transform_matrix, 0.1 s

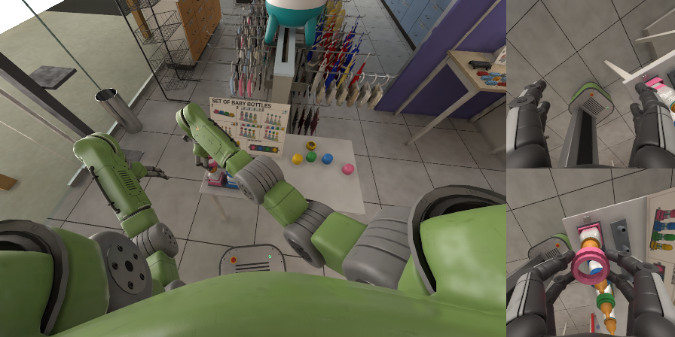R 522 154 200, -1 -2 -100, 91 -42 0, 42, tips 19 -29 146, 18 29 146, -18 30 146, -18 -31 146. L 410 397 215, 0 0 -100, 67 -75 0, 126, tips 18 74 147, 18 -74 147, -18 -74 147, -18 74 147. Base. Camera 100 -2 842, 50 -4 -87, -8 -100 0
right matrix: 0.424 0.906 -0.011 0.522 0.906 -0.424 -0.016 0.154 -0.019 -0.004 -1.000 0.200; gripper: 0.042; thumb: 0.019 -0.029 0.146; index: 0.018 0.029 0.146; middle: -0.018 0.030 0.146; ring: -0.018 -0.031 0.146
left matrix: 0.747 0.665 0.005 0.410 0.665 -0.747 0.002 0.397 0.005 0.002 -1.000 0.215; gripper: 0.126; thumb: 0.018 0.074 0.147; index: 0.018 -0.074 0.147; middle: -0.018 -0.074 0.147; ring: -0.018 0.074 0.147
base: 0.000 0.000 0.000

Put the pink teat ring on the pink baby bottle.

right matrix: 0.327 0.945 -0.001 0.524 0.945 -0.327 -0.006 0.163 -0.006 0.001 -1.000 0.177; gripper: 0.027; thumb: 0.018 -0.022 0.144; index: 0.018 0.017 0.144; middle: -0.018 0.017 0.144; ring: -0.018 -0.017 0.143
left matrix: 0.746 0.666 0.003 0.410 0.666 -0.746 0.002 0.397 0.004 0.000 -1.000 0.216
